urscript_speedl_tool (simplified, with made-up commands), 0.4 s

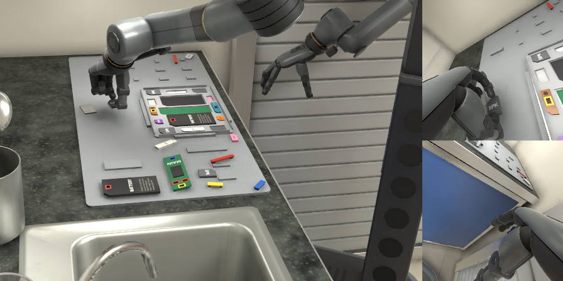R 244 779 1733, 0 100 0, -99 0 16, 96, tips 17 -13 122, 29 106 123, 6 107 125, -18 107 121. L -185 691 1425, 2 100 2, 58 0 -81, 15, tips 17 -23 108, 26 -67 110, 6 -44 68, -13 -40 60. Camera 1546, 2 48 88, 100 -5 0

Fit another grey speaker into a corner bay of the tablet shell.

right: speedl(in_tool([0.000, 0.000, 0.000, 0.00, 0.00, 0.00]), a=5)
right: rq_move(0)
right: set_thumb([0.000, 0.000, 0.000])
right: set_index([0.000, 0.000, 0.000])
right: set_middle([0.000, 0.000, 0.000])
right: set_ring([0.000, 0.000, 0.000])
left: speedl(in_tool([0.213, -0.001, 0.004, 0.03, 0.08, -1.13]), a=5)
left: rq_move(253)
left: set_thumb([0.000, 0.000, 0.000])
left: set_index([0.000, 0.000, 0.000])
left: set_middle([0.000, 0.000, -0.009])
left: set_ring([0.000, -0.003, -0.006])
